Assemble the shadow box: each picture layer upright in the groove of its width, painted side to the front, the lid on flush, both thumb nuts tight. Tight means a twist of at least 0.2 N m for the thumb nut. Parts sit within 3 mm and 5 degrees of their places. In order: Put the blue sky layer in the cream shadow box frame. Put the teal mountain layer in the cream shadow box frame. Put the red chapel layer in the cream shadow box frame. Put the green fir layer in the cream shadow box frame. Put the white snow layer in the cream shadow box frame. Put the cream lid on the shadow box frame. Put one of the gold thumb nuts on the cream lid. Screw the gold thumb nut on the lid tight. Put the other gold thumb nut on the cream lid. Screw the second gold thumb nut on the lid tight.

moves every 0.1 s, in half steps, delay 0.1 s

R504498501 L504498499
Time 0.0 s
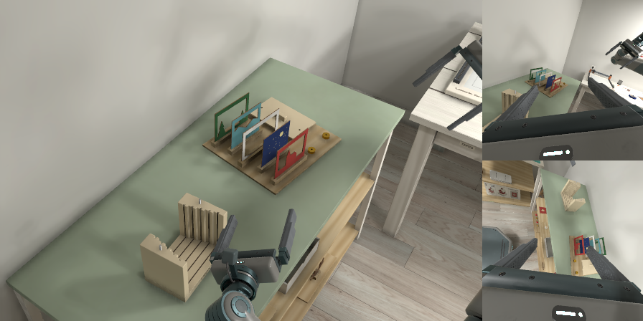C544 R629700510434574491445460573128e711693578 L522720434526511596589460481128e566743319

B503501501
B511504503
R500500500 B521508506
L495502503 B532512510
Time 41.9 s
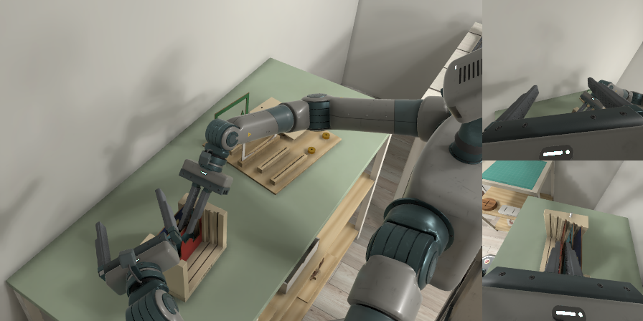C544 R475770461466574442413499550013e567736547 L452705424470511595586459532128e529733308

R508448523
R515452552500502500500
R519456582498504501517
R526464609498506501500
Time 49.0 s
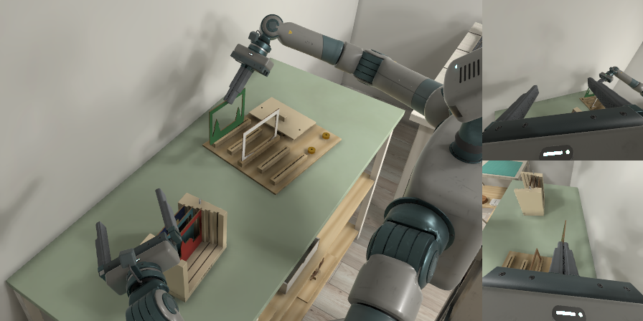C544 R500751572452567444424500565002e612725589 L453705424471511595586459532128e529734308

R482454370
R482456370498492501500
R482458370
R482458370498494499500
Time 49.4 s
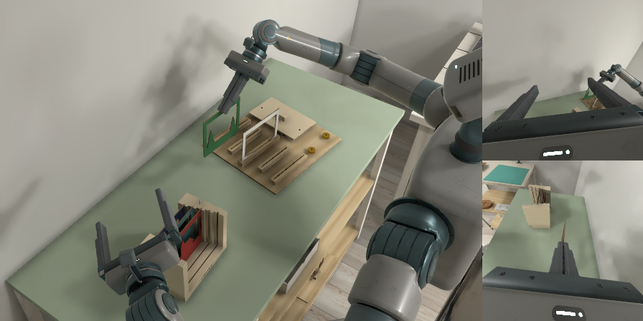C544 R495742547454567442421499561002e606724587 L452705424470511595586459532128e529734308

R482460370500494500500
R480458370499494502500
R480458370499494502500
R482458370500494500500
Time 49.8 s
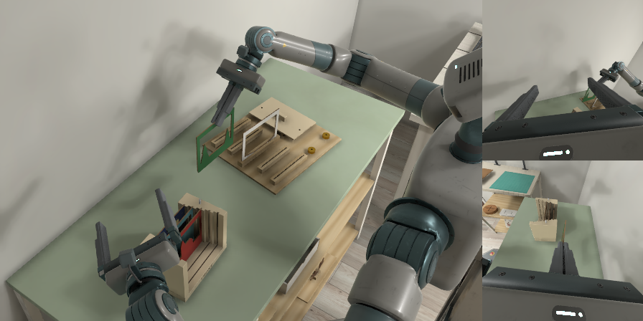C544 R491735524456567440419499559002e597721582 L452705424470511595586459532128e529734308

R481458372500492500500
R481460372
R482460370499494502500
R483462369499494502500
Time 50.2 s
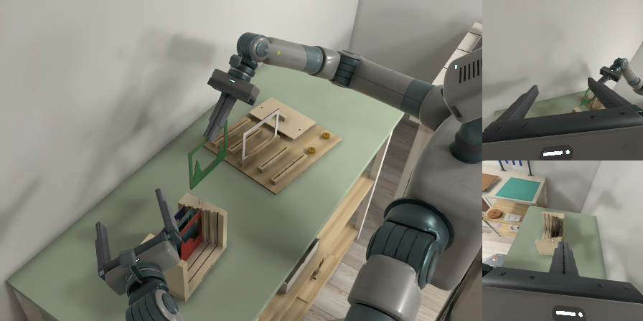C544 R488730504459567439417499556002e587718577 L452705424470511595586459532128e529734308

R481466368499494502500
R481474368499494502500
R480482372499494502500
R483494383500494500500
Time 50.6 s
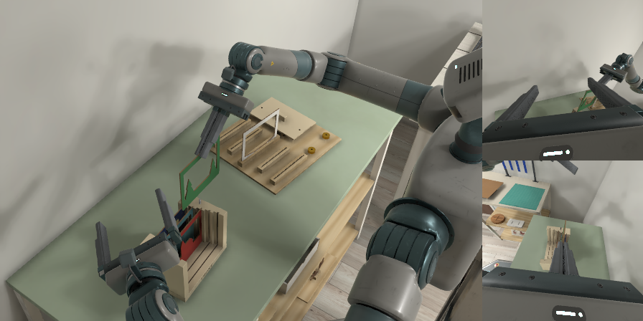C544 R483723478460567437415499552002e572713563 L452705424470511595586459532128e529733308

R487508397
R490522423
R495534445499498502500
R498538470
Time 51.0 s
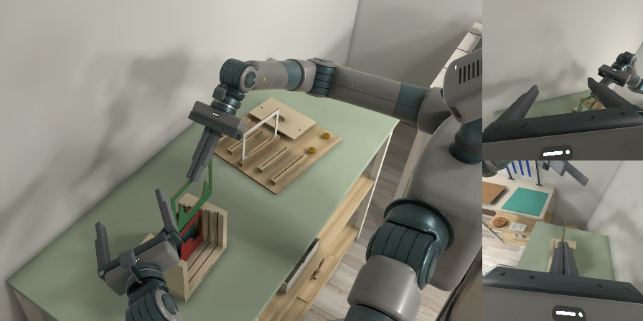C544 R480725462462568437414499551002e566713556 L452705424470511595586459532128e529733308

R501536488
R503526497e500528492
R504514499
hold
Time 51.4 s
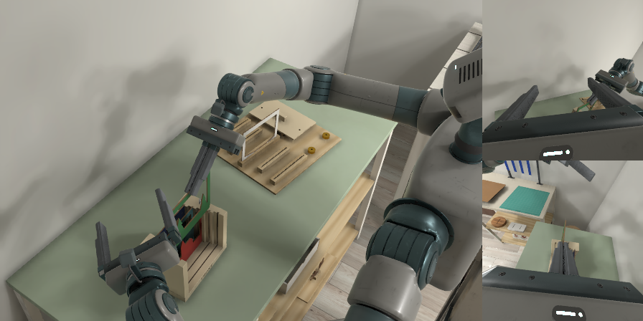C544 R480731458462567436413499550002e565717554 L452705424471511595586459532128e529733308

R504500499
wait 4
R503498503
hold
hold
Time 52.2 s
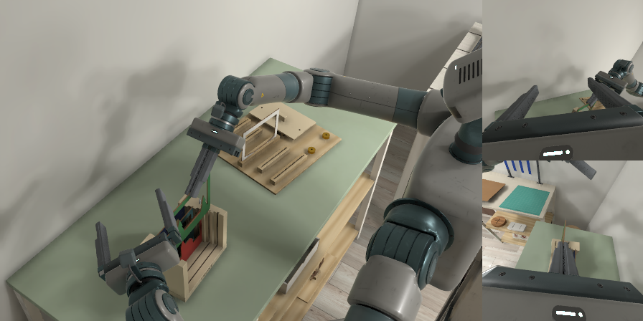C544 R480732458462567436413499550002e565718553 L452705424470511595586459532128e529733308

hold
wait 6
R504500501
R504506501498498499500
R504510501
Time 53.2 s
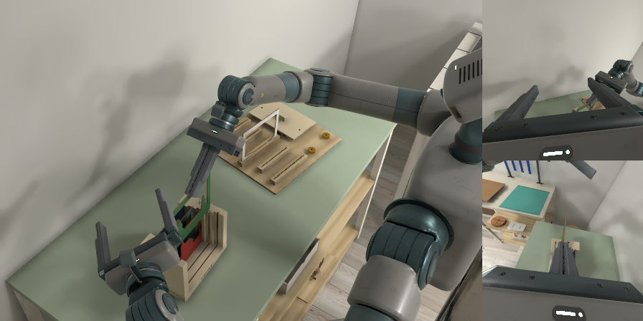C544 R480733458462567436413499550002e565719553 L452705424470511595586459532128e529733308

R504510501
R504508501
R504510499
R504510499
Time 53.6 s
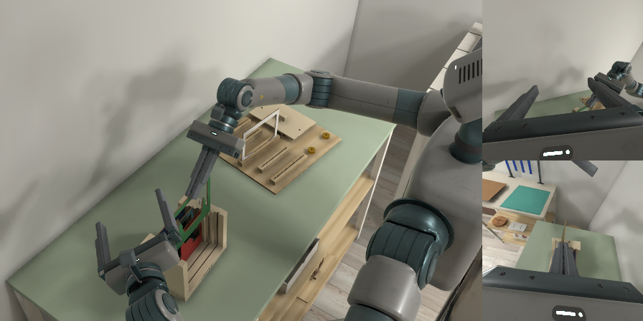C544 R480735458463567435413499549002e565720553 L452705424470511595586459532128e529733308

R504510501
R504506501
hold
hold
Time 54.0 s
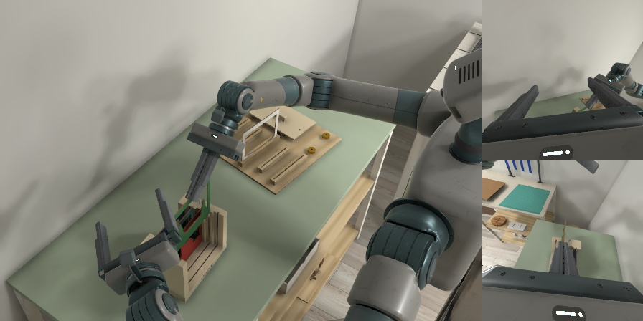C544 R480737458463567435413499549002e566721554 L452705424470511595586459532128e529733308

hold
R504520499
R504546499
R504578501
R504596501
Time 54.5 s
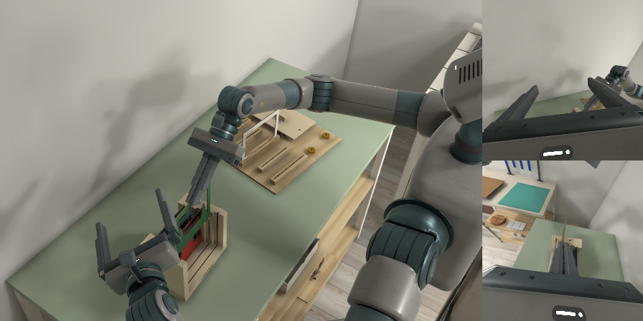C544 R480741458462567436413499549002e567724554 L452705424470511595586459532128e529733308

R504604501
R502598501
R504582501
R504568501
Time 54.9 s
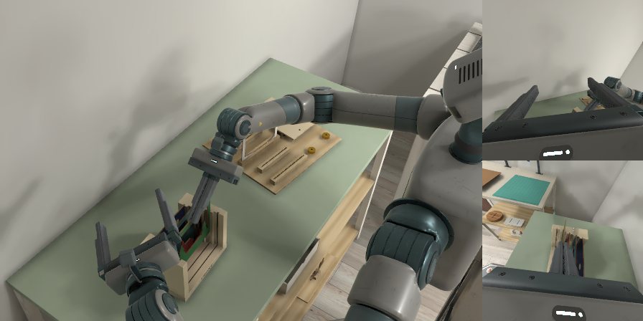C544 R480761458463567435413499549002e571736553 L452705424470511595586459532128e529733308

R504550501
R504536499
R504524499
R504518499502500501511
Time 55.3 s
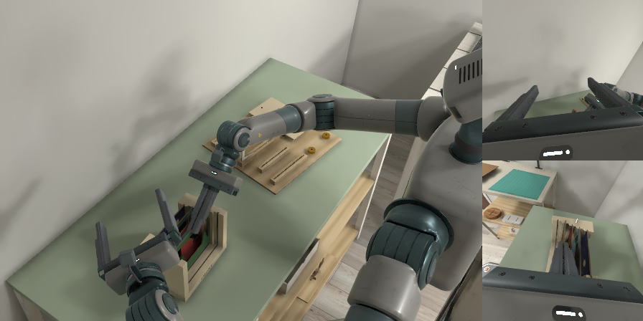C544 R480769458463567435413499549002e572740552 L452705424470511595586459532128e529733308

hold
hold
R502498501
hold
hold
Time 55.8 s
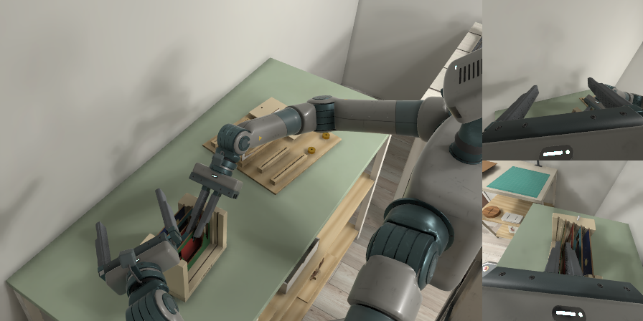C544 R480770458463567436413499549013e573741552 L452705424470511595586459532128e529733308

hold
R504476501
R504458501
R506444510
R513448522
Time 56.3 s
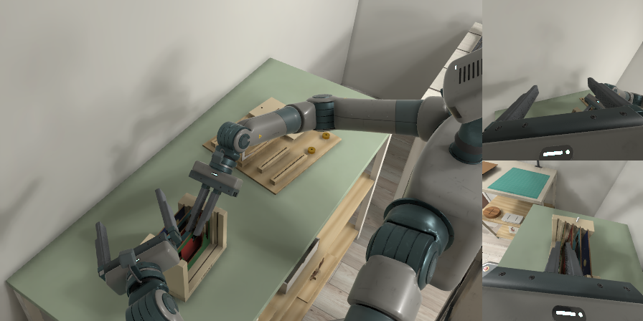C544 R480766458463567436413499549013e572738552 L452705424470511595586459532128e529733308

R522452550500502500500
R535456576500504500517
R544464602501506498500
R551472614501506498500
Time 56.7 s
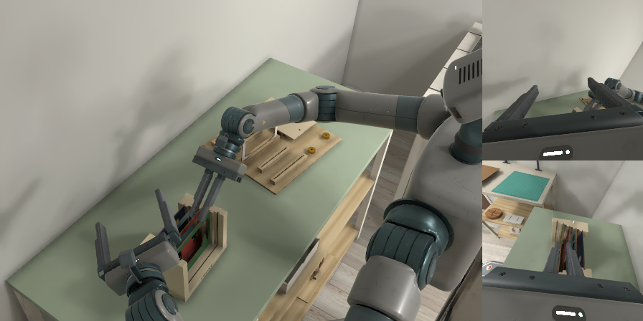C544 R484758468462567437414499551030e577734561 L452705424471511595586459531128e529733308

R552480618501506498500
R552486620501506498500
R554490621501506498500
R553492623501506498500
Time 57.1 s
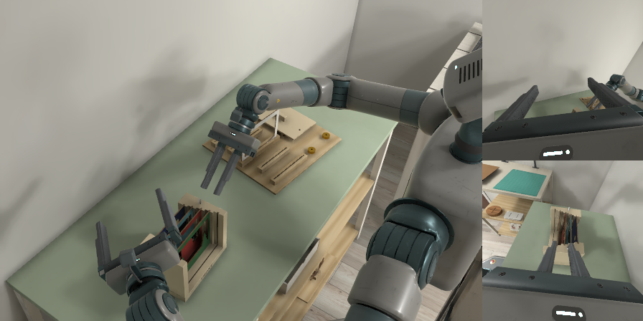C544 R491755486460568438416499554030e587733571 L453705424471511595586459532128e529733308

R555494623500506500500
R555496623501506498500
R555498623501506498500
R553498623502506499500
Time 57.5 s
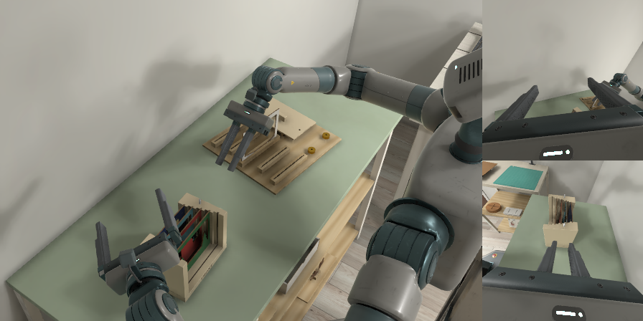C544 R502754510458568440418500558030e607732584 L453705424471511595586459532128e529734308

R553498623502506499500
R553496623502506499500
R553498623501508498500
R553500623
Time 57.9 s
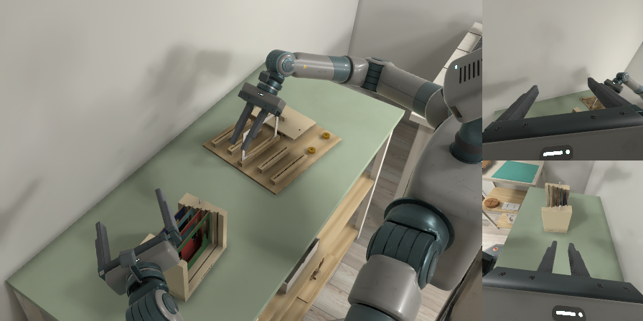C544 R510754532456569443421500561030e622730591 L452705424470511595586459532128e529734308

R555502623501506498500
R553502623502506501500
R554504621502508499500
R550508618502508499500
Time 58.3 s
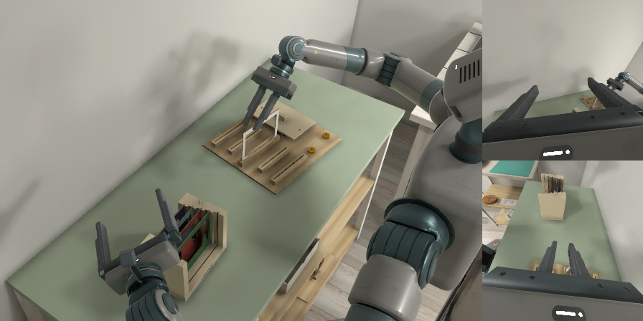C544 R518754550454569444423500563030e631729594 L453705424470511595586459532128e529734308

R547512607501506498500
R539516590500504500500
R531520567500504500500
R522524548
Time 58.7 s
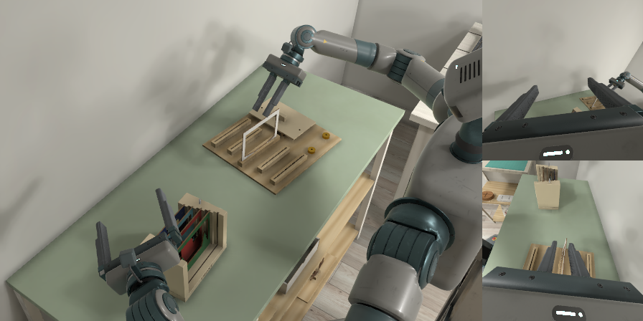C544 R527757571453570446425500566030e642727595 L453705424470511595586459532128e529734308

R513526527
R507526512
R503520503
R502514501
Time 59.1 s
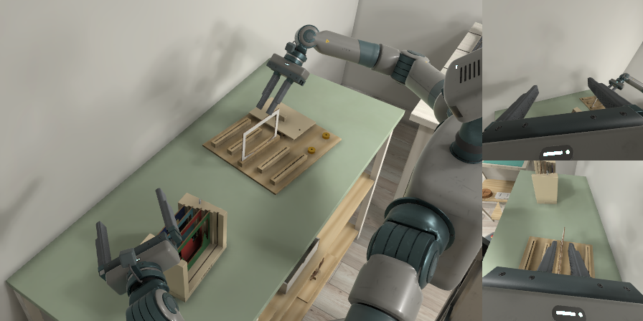C544 R529761576452570447426500567030e644728595 L453705424470511595586459532128e529734308

hold
hold
hold
hold
hold
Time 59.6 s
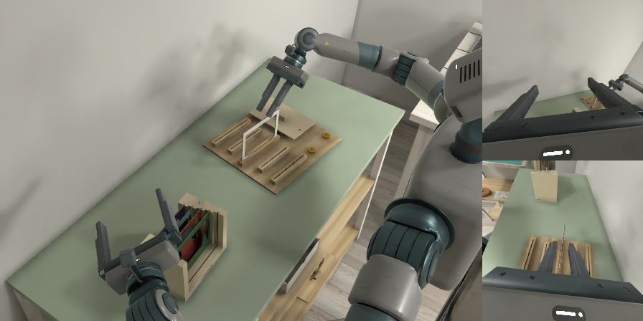C544 R529763576452570447426500567030e644729595 L453705424470511595586459532128e529734308

R501498498
R501498496
hold
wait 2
R501516498
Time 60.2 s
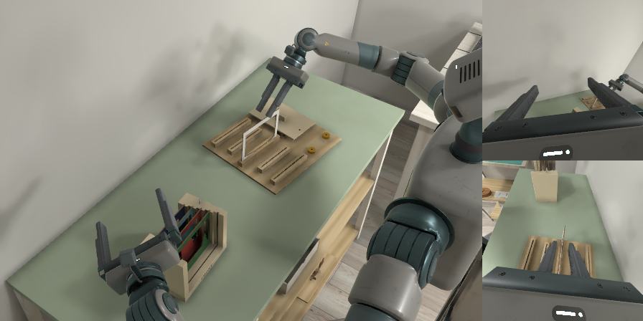C544 R529763576452570447426500567030e644729595 L453705424470511595586459532128e529734308

R499532498
R499542498
R501538498
R502532499
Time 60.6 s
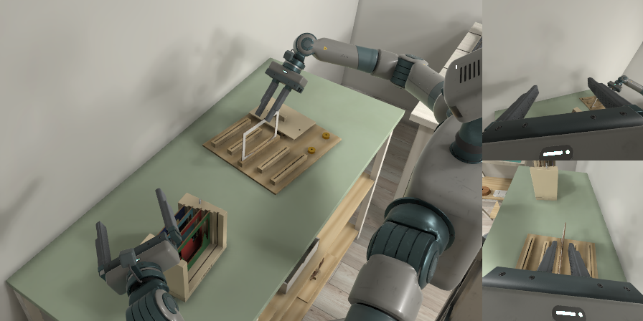C544 R528768575452570447426500567030e644731594 L453705424470511595586459532128e529734308

R502524499
R502512501
hold
R502500501
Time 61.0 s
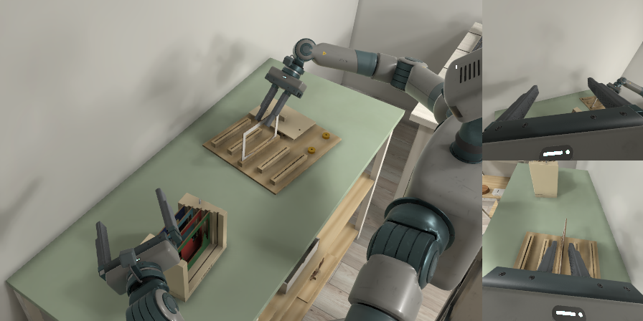C544 R528772575452570447426500567030e644733594 L453705424470511595586459532128e529734308

R502500501500500500470
hold
hold
R502498499
hold
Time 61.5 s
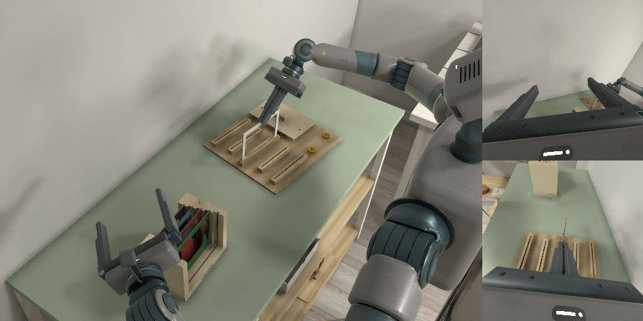C544 R528772575452570447426500567002e644733594 L453705424470511595586459532128e529734308

hold
R502472499
R503446497e493472509
R499418487
R493408473501498498500
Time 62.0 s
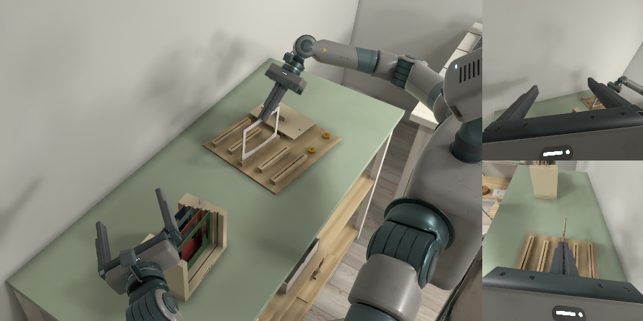C544 R528767575452570447426500567002e644732594 L453705424470511595586459532128e529734308

R483404450500496500500
R476408429
R470418407499494502500
R465428395499494502500
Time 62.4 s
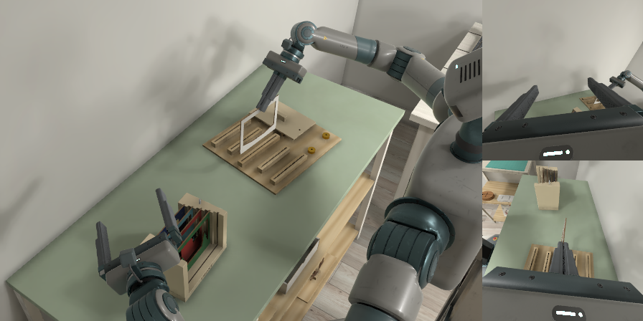C544 R525751566453571447425500566002e640725596 L453705424470511595586459532128e529734308

R463438386500494500500
R460448383500494500500
R460456381500494500500
R459460379499492502500
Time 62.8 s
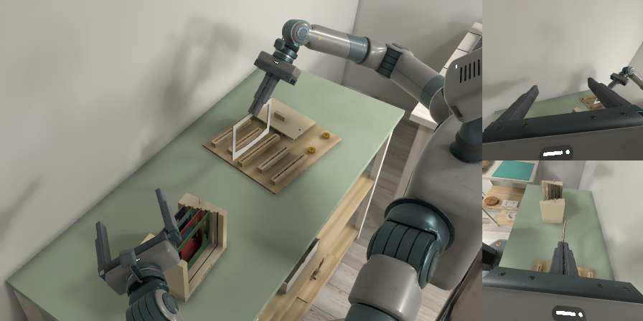C544 R518741546455571445423500563002e629722595 L453705424470511595586459532128e529734308

R459464377
R459468377499494502500
R459470377499494502500
R459470377499492502500
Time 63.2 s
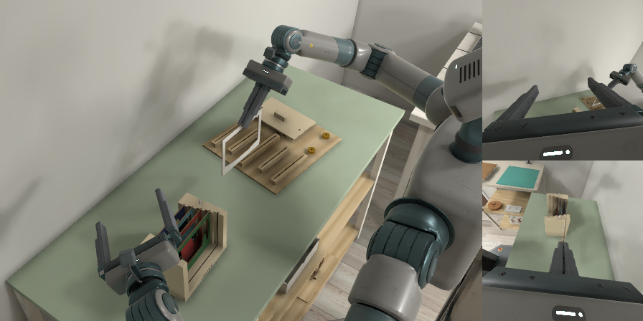C544 R509735522457571444420499560002e611720590 L452705424470511595586459532128e529733308

R459472377498492499500e404482457
R459472377500494500500e405478453
R459472377499494502500e408476450
R459472377499494502500e404478440
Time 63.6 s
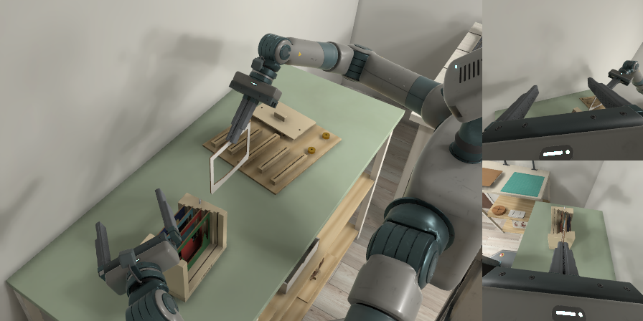C544 R502731503460571442418500557002e598717584 L452705424470511595586459532128e529733308

R459474377499494502500
R458476376499494502500
R458480376499494502500
R459484379499494502500
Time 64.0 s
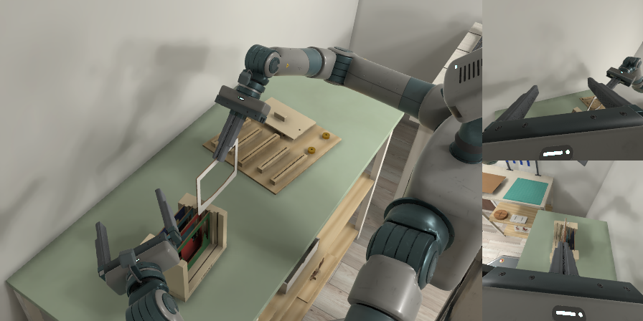C544 R493726478462571440415499553002e578712570 L452705424470511595586459532128e529733308

R463494386500494500500
R468500400
R475512418499496502500
R483520441
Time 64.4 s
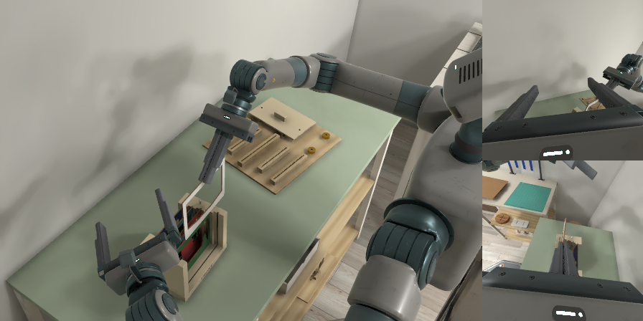C544 R487726462464571439414499551002e568710560 L452705424470511595586459532128e529733308

R491526466
R498528485
R501522496
R502512499
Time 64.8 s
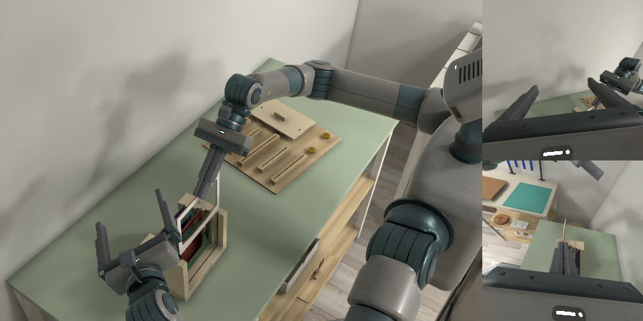C544 R485731455464570439413499550002e565713554 L452705424470511595586459532128e529733308

R504504499
hold
hold
hold
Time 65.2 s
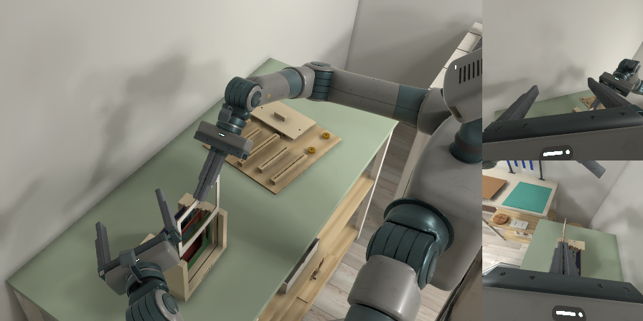C544 R485732455464570439413499550002e565714554 L452705424470511595586459532128e529733308

hold
hold
R503498503
hold
R503498503
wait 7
R504500501500498500500
R504504501
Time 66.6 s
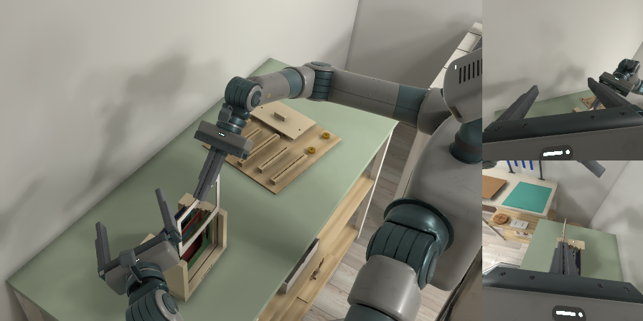C544 R485732456464570439413499550002e565714554 L452705424470511595586459532128e529733308

R504506501
R504508501
R502510501
R502510501
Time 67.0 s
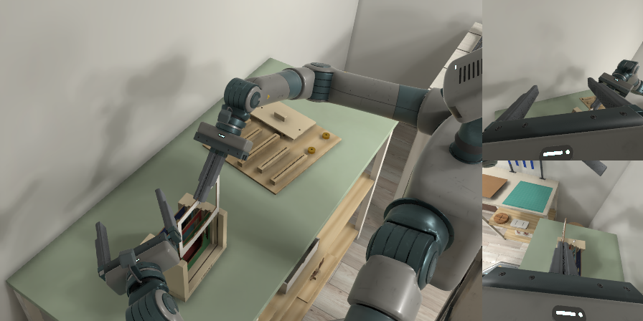C544 R485734456464570439413499549002e565715554 L452705424470511595586459532128e529733308

R502510501
R504510501
R504508501
hold
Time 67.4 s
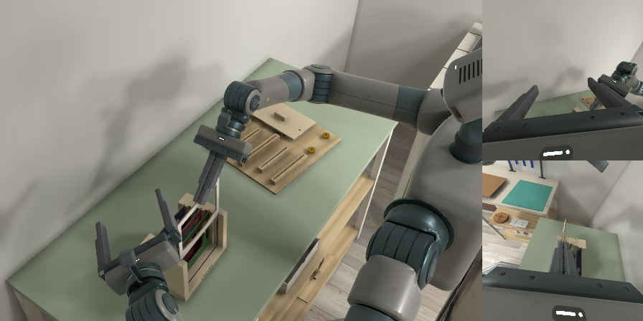C544 R485736456464570439413499549002e565717555 L452705424470511595586459532128e529733308

hold
hold
R504520501
R504546501
R504578501
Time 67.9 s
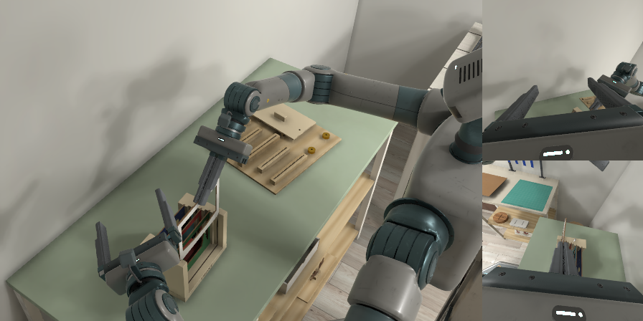C544 R485737456464570439413499549002e566717555 L452705424470511595586459532128e529733308

R504598501
R504602501
R504598501
R504582501
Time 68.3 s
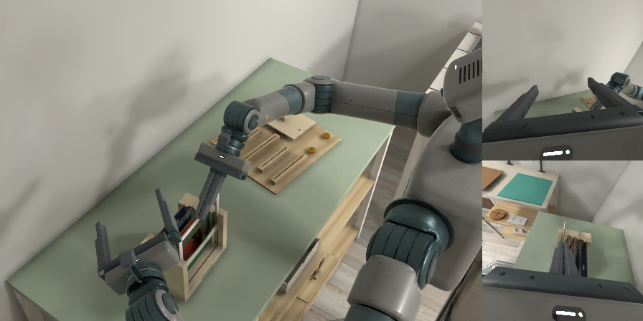C544 R485753456464570438413499549002e568727554 L452705424470511595586459532128e529733308

R504568501
R504550501
R504534501
R504526501
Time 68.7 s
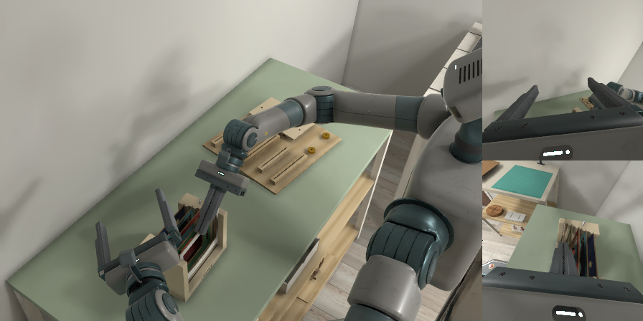C544 R485767456464570438413499549002e571736553 L452705424470511595586459532128e529733308

R504518501502500501511
R504510501
R502502501
hold
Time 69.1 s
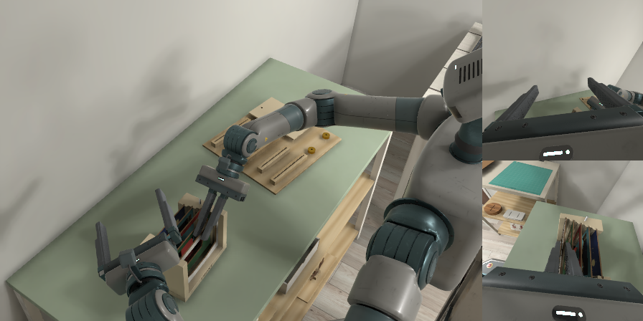C544 R485770456464570439413498549013e572737553 L452705424470511595586459532128e529733308

hold
hold
R504474501
R504452501
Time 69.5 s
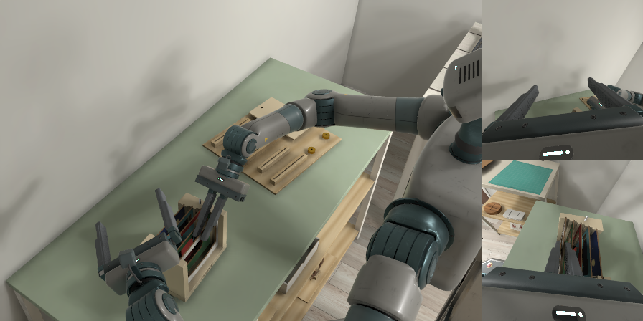C544 R485769456464571439413498549013e572737553 L452705424470511595586459532128e529733308

R507436510
R513438522
R521446545
R529454568498502499540
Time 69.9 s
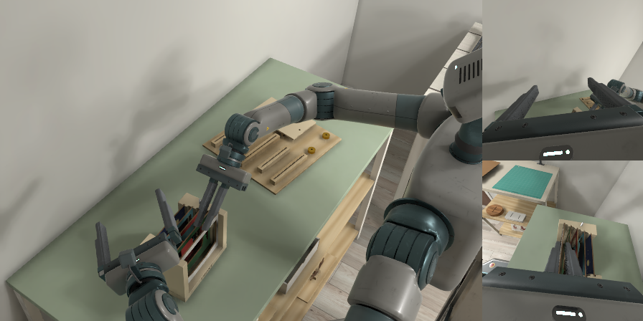C544 R486759459464571439413498549013e572731557 L452705424471511595586459532128e529733308

R540468594498504499540
R546480610498504499540
R550492620500504500522
R551504622500504500500
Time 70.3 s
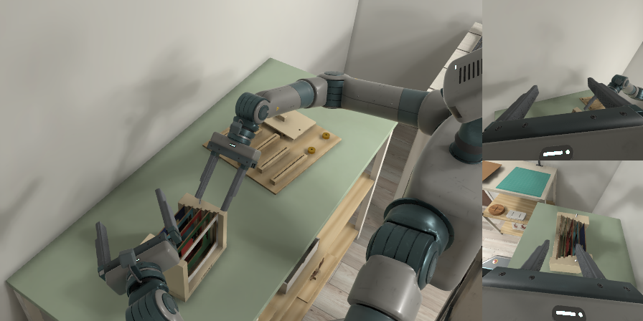C544 R492755474463570439414499551075e579729566 L453705424471511595586459531128e529733308

R551510622500504500500
R551514622498504499500
R551516624498504499500
R551520622500506500500
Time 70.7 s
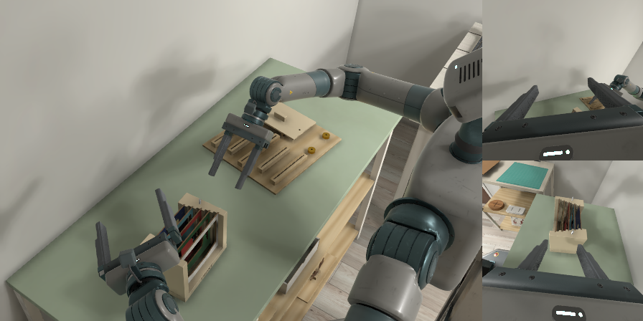C544 R502757499461570440416499554075e600731581 L452705424470511595586459532128e529733308

R551522622500506500500
R551520622
R551522622500504500500
R551520624500504500500
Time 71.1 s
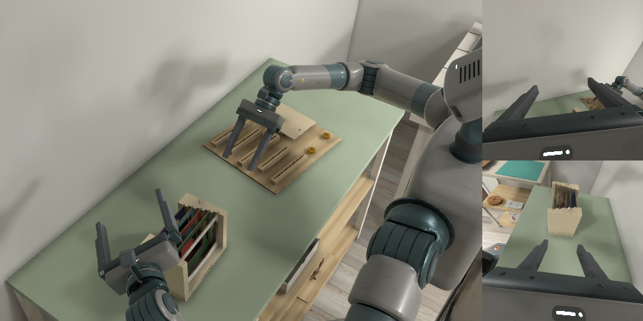C544 R509761517459570441417499556075e612732587 L453705424470511595586459532128e529734308

R551522622500506500500
R551520624e578490524
R551522622500506500500
R549520624
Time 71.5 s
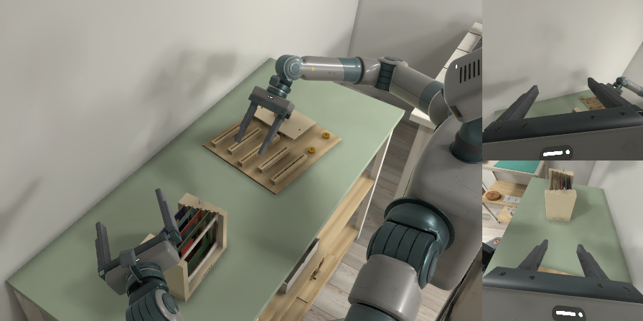C544 R519765542457569442419499559075e631731593 L453705424470511595586459532128e529734308

R549520622498506499500
R549520622
R551522622500506500500
R551522622
